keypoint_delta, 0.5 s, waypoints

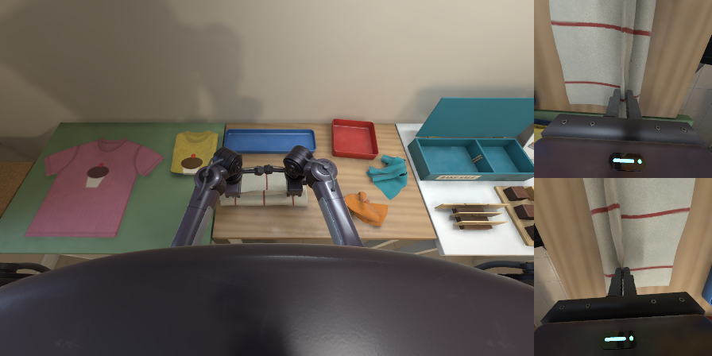R 89 701 317, 0 100 0, 1 0 100, 2. L -110 700 312, 0 100 0, -1 0 -100, 11. Base. Head 0 62. Camera 756, 0 88 47, 100 0 0

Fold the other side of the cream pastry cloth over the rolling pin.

R500500500500500482500500518 L500500500500500491500500509 B500500500 E500500
